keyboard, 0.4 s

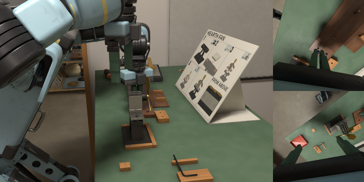R -38 185 655, -1 100 0, 21 0 98, 110. L -6 383 941, 0 100 -1, 90 1 44, 8. Base. Camera 440, -1 34 94, 100 2 0

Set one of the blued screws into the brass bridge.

L> d8 r57 w44 q13 x8
